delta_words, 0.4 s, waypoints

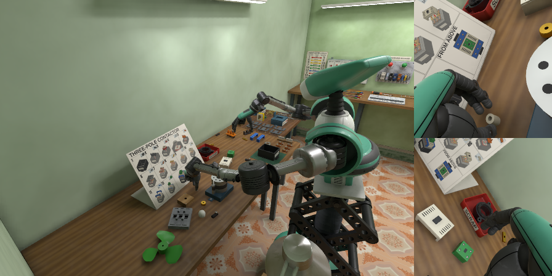R 198 570 1241, 0 100 1, -99 0 12, 88, tips 15 -5 125, 24 98 125, 7 98 126, -10 40 66, -21 39 59. L -85 744 949, 0 100 1, 18 1 -98, 21, tips 15 -29 125, 24 -65 126, 6 -65 126, -9 -40 66, -21 -39 60. Base. Camera 1578, -2 44 90, 100 4 0

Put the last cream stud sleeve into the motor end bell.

R up 1 open 1t500499500m500500500r500500500l500500499 L down 12 tipaway 0 close 2t500497500i500503500m500503500r500500499l500500500 B500501500
